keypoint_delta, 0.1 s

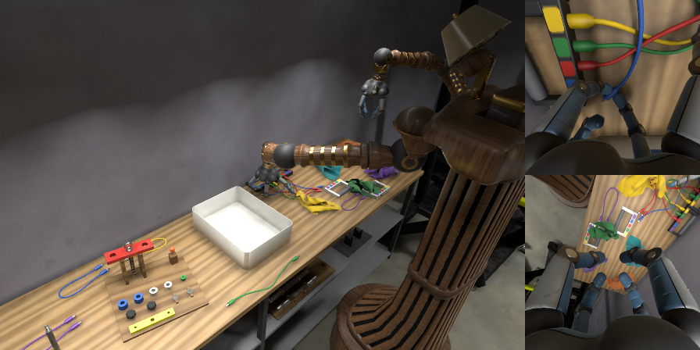R 582 683 1677, 0 100 0, -41 0 91, 44, tips 0 -32 178, 31 0 179, 0 31 178, -32 0 179. L 81 1153 1602, 0 100 0, 100 0 -3, 163, tips 0 148 155, 14 -1 177, 0 -34 132, -14 0 177. Base. Camera 1170, 3 54 84, 100 -5 0

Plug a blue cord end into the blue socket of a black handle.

R500500500502500495499500504t500500500i500500500m500500500r500500500 L500500500496500500505500500t500500500i493500497m500500500r507500497 B500500500
